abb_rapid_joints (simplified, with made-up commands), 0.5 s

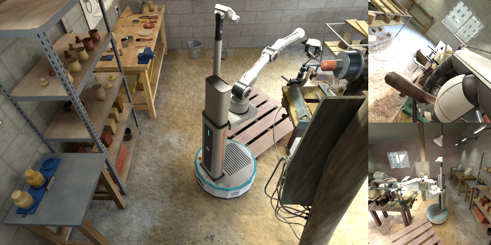R joints -11 57 37 -60 59 39, 960 45 270, 22 -20 -96, 85 -43 29, 26, tips 21 38 176, 30 86 178, 5 85 178, -17 81 173, -39 83 155. Torso joints 574. Base. Camera -965 -942 1387, 33 61 -72, 85 -53 -5
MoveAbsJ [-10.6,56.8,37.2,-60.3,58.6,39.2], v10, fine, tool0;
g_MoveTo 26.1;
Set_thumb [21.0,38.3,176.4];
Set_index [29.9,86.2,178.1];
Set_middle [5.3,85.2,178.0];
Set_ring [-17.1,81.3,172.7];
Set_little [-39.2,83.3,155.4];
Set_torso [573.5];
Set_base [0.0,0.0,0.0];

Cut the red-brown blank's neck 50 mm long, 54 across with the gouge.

MoveAbsJ [-10.4,56.4,37.8,-60.3,58.4,39.2], v10, fine, tool0;
g_MoveTo 11.5;
Set_thumb [17.2,66.3,167.5];
Set_index [29.5,74.9,174.7];
Set_middle [6.0,73.0,172.8];
Set_ring [-16.8,76.7,171.0];
Set_base [-0.1,-0.1,0.0];
